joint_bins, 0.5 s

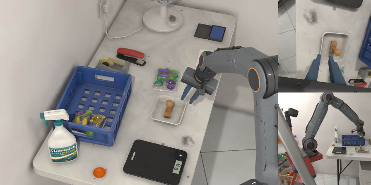R joints 12 21 110 16 33 23, 689 -86 860, 32 9 -94, 68 67 29, 26. Torso joints 507. Camera -367 701 2219, 62 -33 -71, -46 -89 1

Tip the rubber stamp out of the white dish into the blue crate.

127 137 138 138 110 116 51 128
